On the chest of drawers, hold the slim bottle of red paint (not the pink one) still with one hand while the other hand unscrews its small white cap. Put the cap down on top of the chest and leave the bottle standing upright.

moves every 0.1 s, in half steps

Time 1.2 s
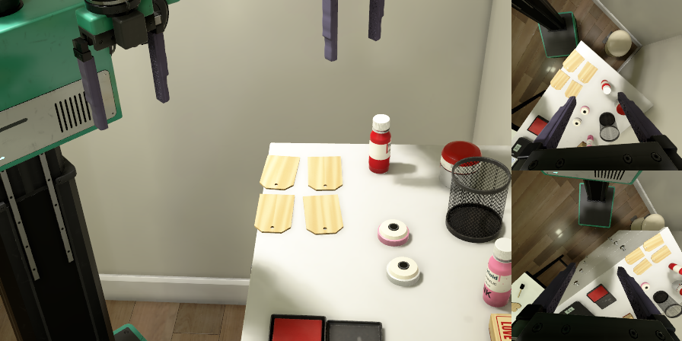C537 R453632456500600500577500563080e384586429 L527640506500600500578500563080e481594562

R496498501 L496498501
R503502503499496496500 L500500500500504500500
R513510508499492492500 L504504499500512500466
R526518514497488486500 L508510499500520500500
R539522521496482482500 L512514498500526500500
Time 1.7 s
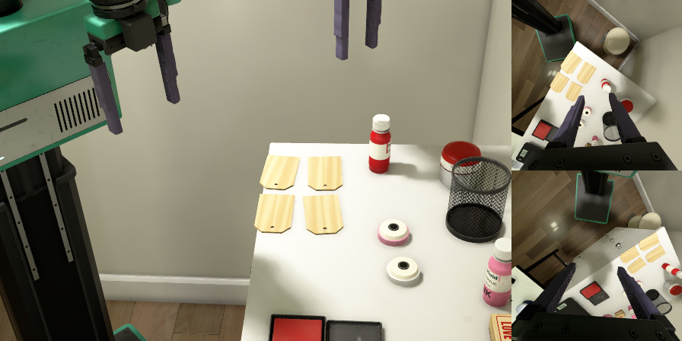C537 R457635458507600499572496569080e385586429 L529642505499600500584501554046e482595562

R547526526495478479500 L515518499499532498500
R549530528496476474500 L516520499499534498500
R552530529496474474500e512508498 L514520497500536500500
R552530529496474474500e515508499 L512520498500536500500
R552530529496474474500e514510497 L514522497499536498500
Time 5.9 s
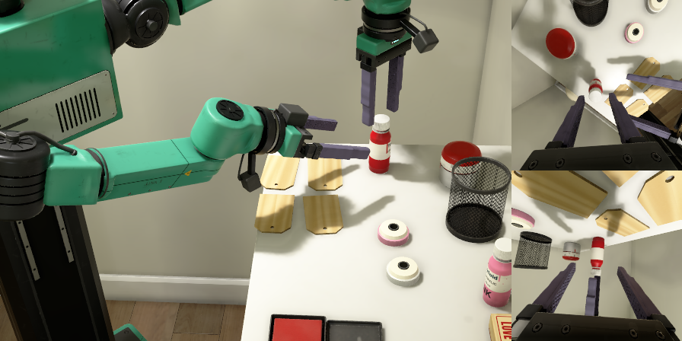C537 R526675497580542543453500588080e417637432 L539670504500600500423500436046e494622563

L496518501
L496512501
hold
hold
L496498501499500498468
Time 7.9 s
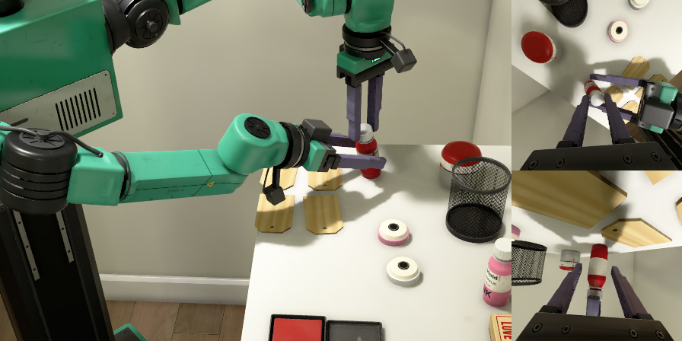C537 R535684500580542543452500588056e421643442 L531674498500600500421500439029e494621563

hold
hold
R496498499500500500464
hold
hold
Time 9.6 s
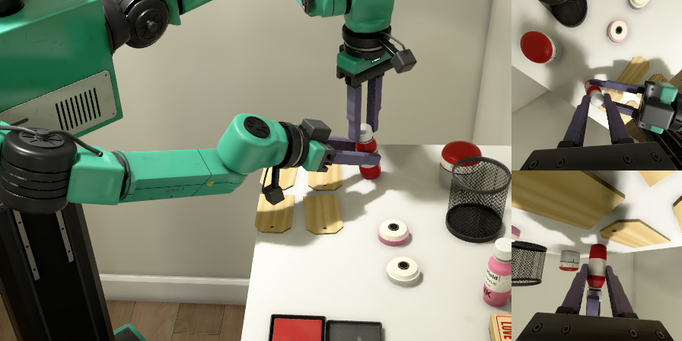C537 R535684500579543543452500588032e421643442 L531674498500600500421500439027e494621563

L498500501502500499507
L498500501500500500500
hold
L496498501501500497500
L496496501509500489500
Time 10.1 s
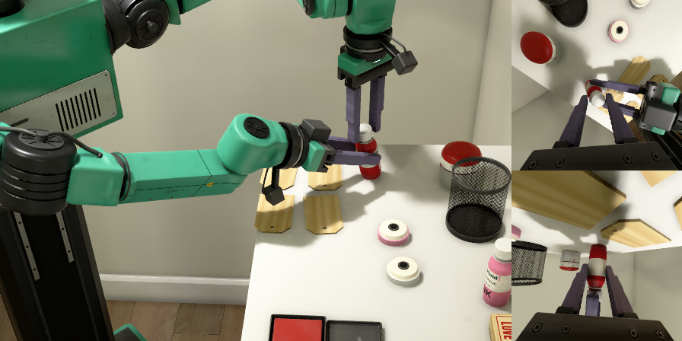C537 R535684500580542543453500588032e421643442 L532674498501600500421501439034e494620563

L496496499514500478500
L493498498516500478500
L495498497514500480500
L497498499508500487500
L498498501503500495500
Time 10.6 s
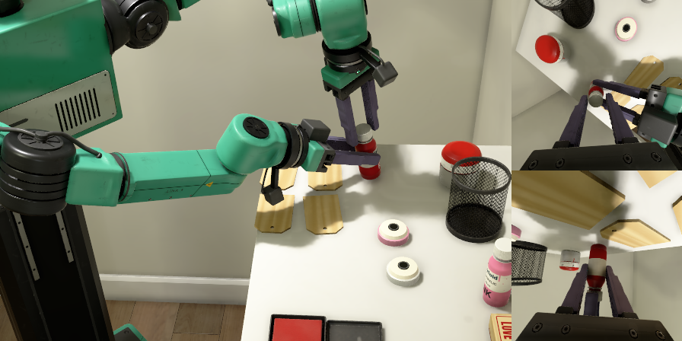C537 R534684499580542543453500588032e421643442 L531674497518598513423522440034e494614560

hold
hold
L496498501500500500480
R496496499
hold
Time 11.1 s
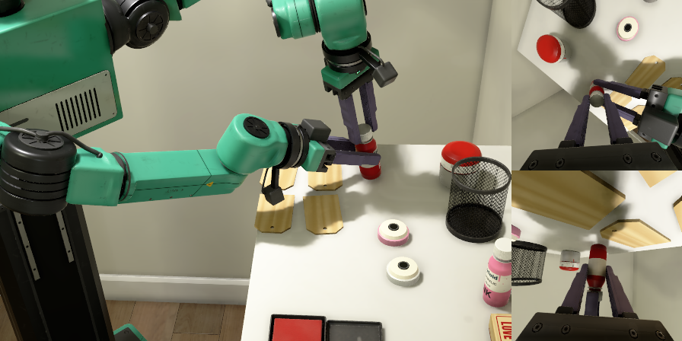C537 R534684500580542543453500588032e421643442 L531674498518597513423522440025e494613560

hold
hold
hold
R496496501499500498512
hold
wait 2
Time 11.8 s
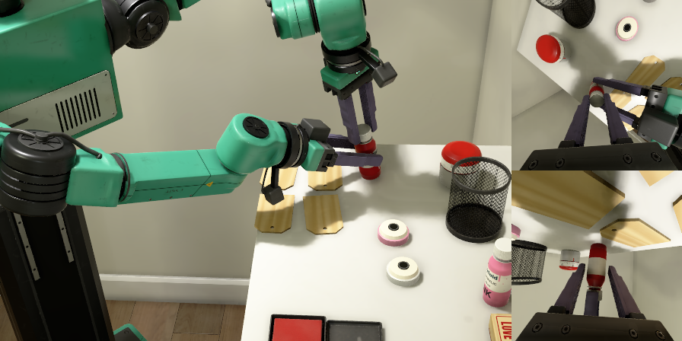C537 R534683500580542543452500588044e421644442 L531674498518598513423522440025e494614560

hold
hold
L496496501498500501500
L496494501497500503500
L496494501494500508500
L499496503491500511500
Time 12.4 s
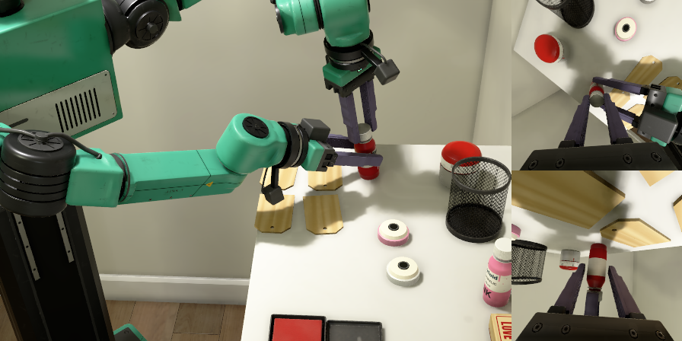C537 R534684500580542543453500588044e421644442 L531674498514598510422518440025e494615561

L499498503490500514500
L497500503491500516500
L499500503490500514500
L499500503492500509500
L496500501496500506500
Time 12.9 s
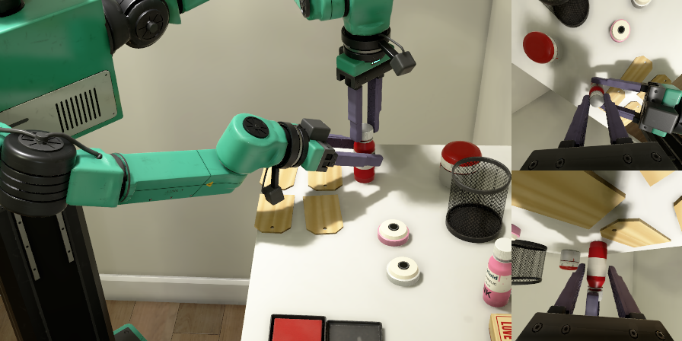C537 R535684500580542543453500588044e421644442 L532674498502600501421502439025e494620562

hold
L496500501498500501500
hold
R498500501500500500476
hold
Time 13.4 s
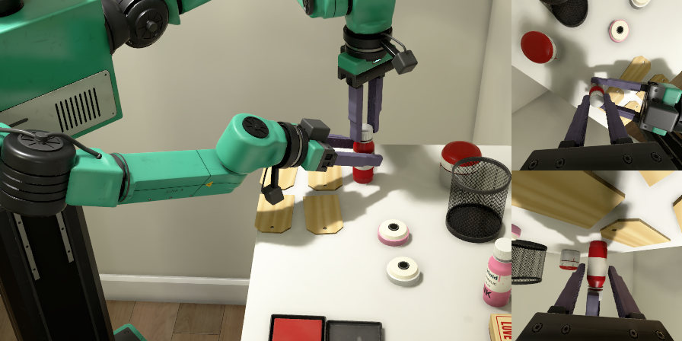C537 R535684500580542543453500588044e421644442 L532674498500600500421500439025e494621563

hold
hold
hold
hold
L496500501500478500500
L496500501500452500500
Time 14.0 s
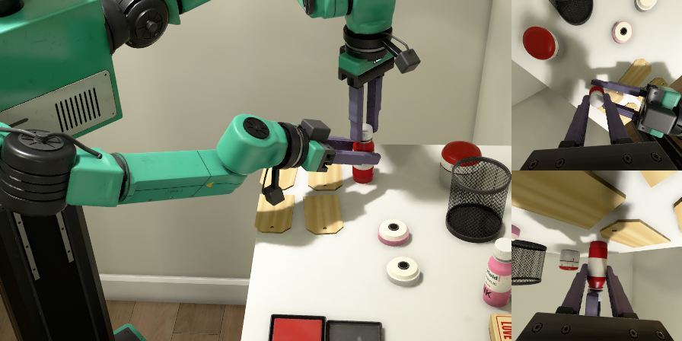C537 R534684500580542544452500588032e421644442 L532674498500600500428500430025e494621563

L498498501500428500500
L498498501500410500500
L498498501500400500500
L496498501500394500500
L496498501502392499500
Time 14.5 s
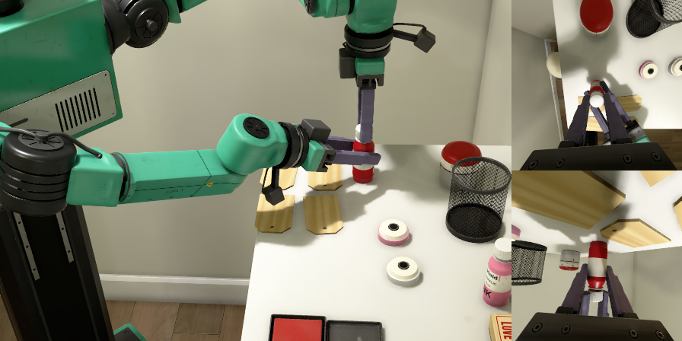C537 R535684500580542543453500588032e421644442 L532674498500600500510500400025e494619563

L496498501502392499500
L496498501502390499500
L496498501500390500500
L496498501500392500500
L496498501502392499500
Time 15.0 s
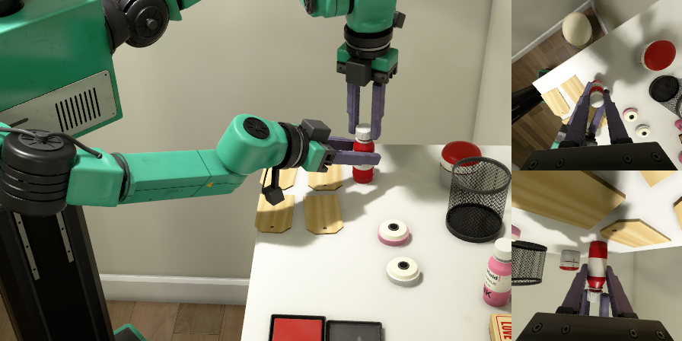C537 R535684500580542543453500588032e421644442 L532674498500600499590500457025e493616562

L496498501502392499500e496474493
L496498501500390500500
L496498501500390500500
L497498503500392500500
L496498501500392500500e494472489
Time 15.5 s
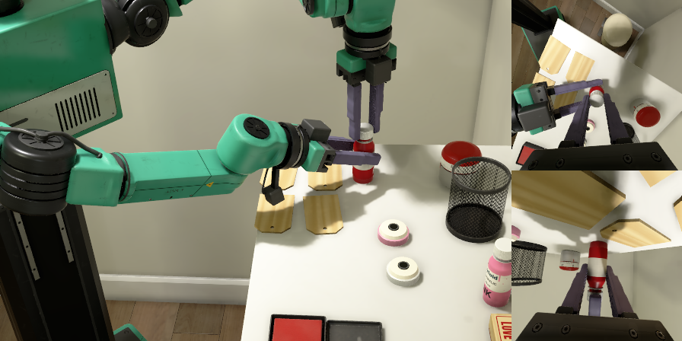C537 R535684500580542543452500588032e421643442 L532674498501600499583500556025e492611562

L496498501501390502500
R496496499 L496498501501390502500
L496498501500392500500
L498498501500392500500e491470486
L498498501500392500500
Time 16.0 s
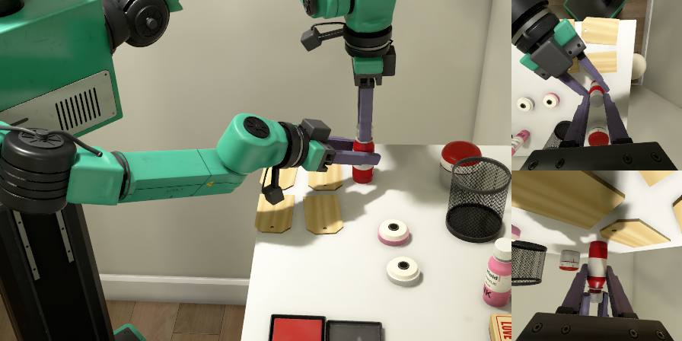C537 R535684500579543543452500588032e421643442 L532673498500600500494500600025e489603559

L498498501500390500500
L498498501500390500500e490470482
L496496501500392500500
L496496501500394500500
L498496501500408500500e489474479
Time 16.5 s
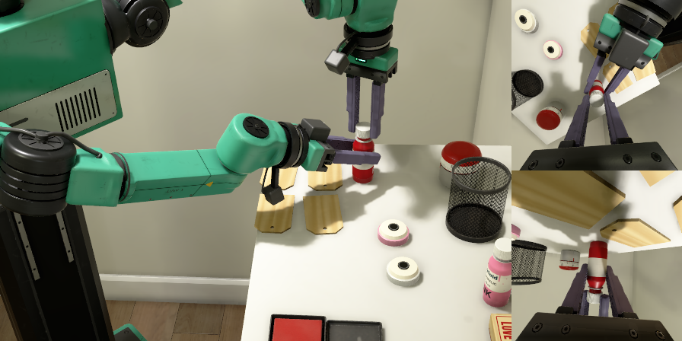C537 R534684500580542543452500588032e421643442 L532673498500600500412500547025e486594554

L498494501500430500500
L496488501499460498500
L496484501
R496498501 L496480501
L496480501
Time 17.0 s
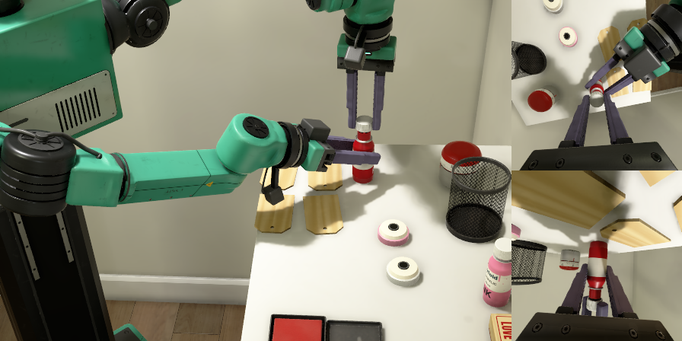C537 R535684500580542543452500588032e421644442 L532670498501600500403501523025e484591553

hold
hold
L497498499
hold
L497498499
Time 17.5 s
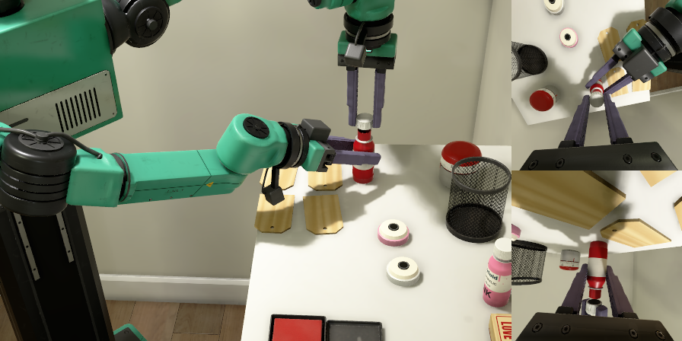C537 R535684500580542543453500588032e421644442 L532669498500600500403500524025e484591553

L506496485
L517494469
L530494452
L537498439
L537514435e538528437
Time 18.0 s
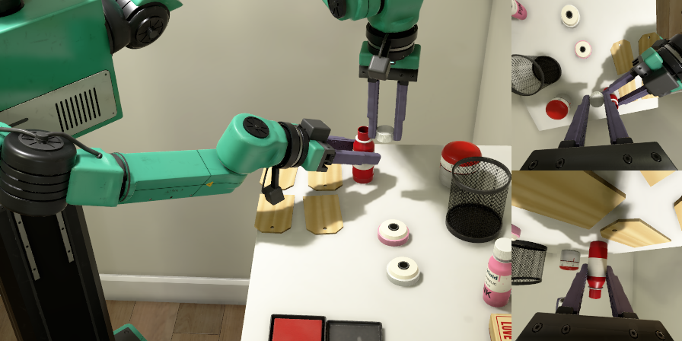C537 R535684500580542543453500588032e421644442 L539669486500600501403500524025e489592542

L535534440e540542444
L525558460e535544461
L512572479497500499500
L504570492
L499560498
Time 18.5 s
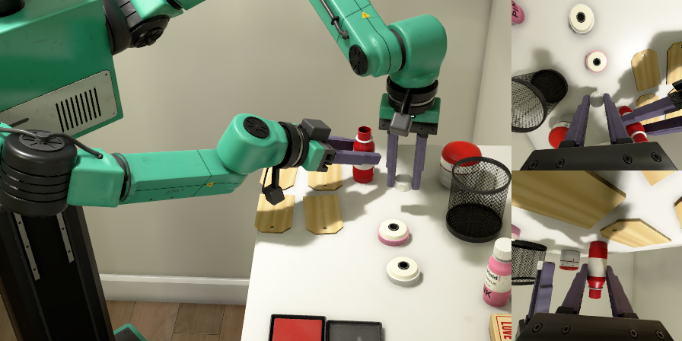C537 R535684500580542543452500588032e421644442 L545686478500600500403500524025e497602532

L496548499
L496536499
L498524501
L498516501
L496510501
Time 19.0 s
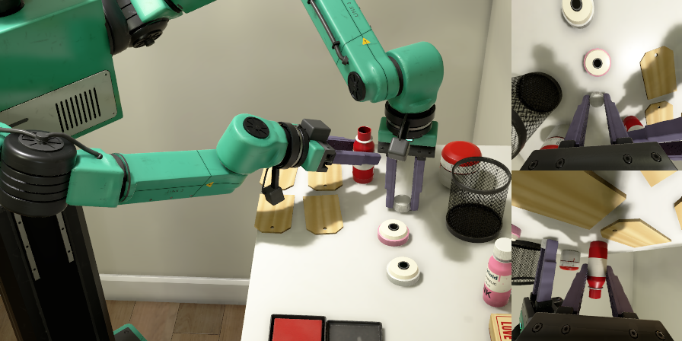C537 R535684500580542543453500588032e421644442 L545695478500600500403500524025e499605530

L496506501
hold
hold
hold
R496498499500500500530 L496500501500500500521
hold
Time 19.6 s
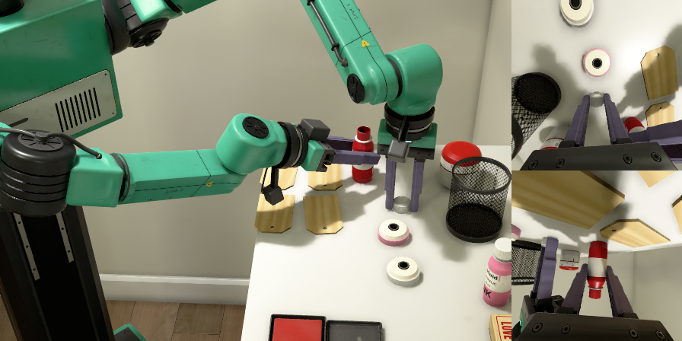C537 R534684500580542543452500588033e421644442 L545695478500600500403500524025e499606530

R498498501
R498498501
R494498500 L496494499
R483492493 L496480499
R472482486 L496462499
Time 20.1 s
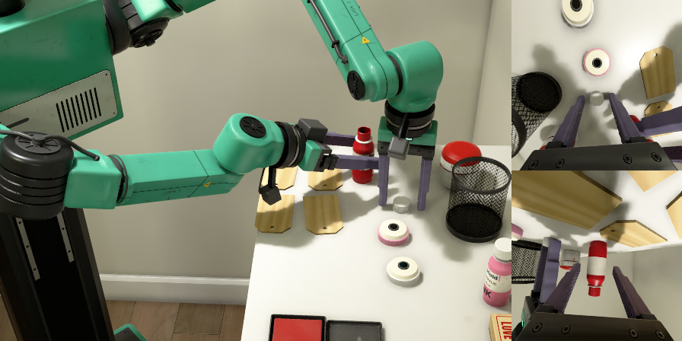C537 R533683499580542543453500588062e420643440 L545693478500600500403500524046e499605530

R459472480 L496440499
R452464476 L496426501
R449454475 L496416501
R450446477e472448455 L496412501
R459444480e475442464 L498418501
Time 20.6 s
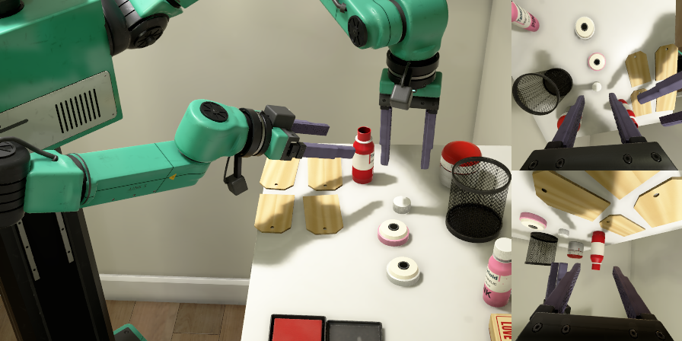C537 R520671492580542543453500588062e413635427 L544672478500600500403500524046e495600533

R470448485e480446477 L498430501e494486494
R480458490 L498448501e498496494
R486472496 L496464501e501504497
R494482500 L498480501e504504499
hold
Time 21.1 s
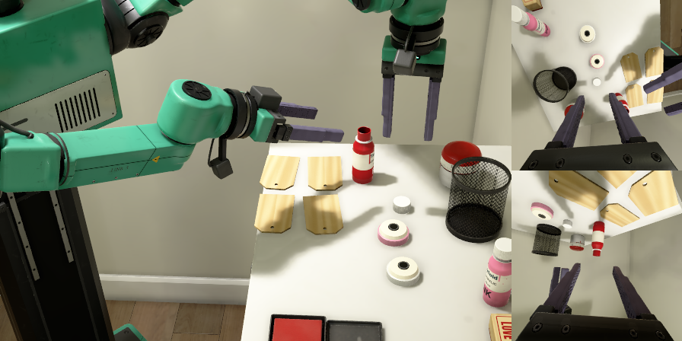C537 R517663490580542543453500588062e409625423 L545661478500600500403500524046e495598534

hold
R496500499
hold
hold
hold
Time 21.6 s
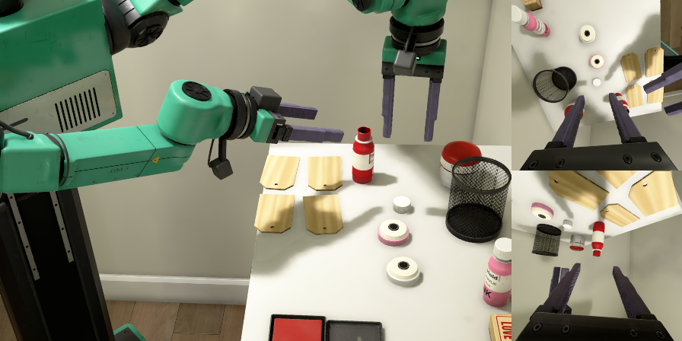C537 R517663490580542543453500588062e409625423 L545662478500600500403500524046e495598534

hold
L496498501
hold
hold
hold
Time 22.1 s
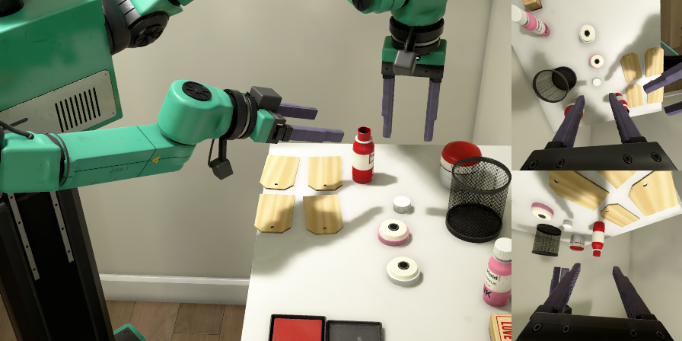C537 R517663490580542543453500588062e409625423 L545662478500600500403500524046e495598534

done
